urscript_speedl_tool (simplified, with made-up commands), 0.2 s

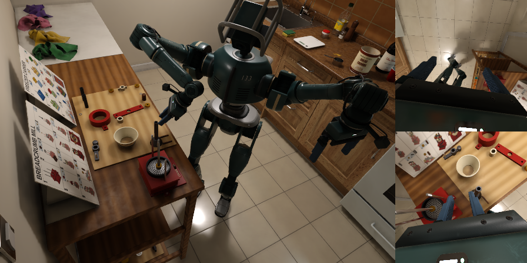R -75 768 827, -59 80 -1, -1 0 100, 36. L 454 556 503, 0 100 0, -95 0 -32, 110. Base. Camera 989, 7 71 71, 99 -10 0

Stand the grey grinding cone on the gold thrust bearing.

right: speedl(in_tool([0.010, 0.170, 0.138, -0.25, -0.09, 0.34]), a=5)
right: rq_move(172)
left: speedl(in_tool([0.000, 0.000, 0.000, 0.00, 0.00, 0.00]), a=5)
left: rq_move(0)
set_base([0.000, 0.000, 0.00])
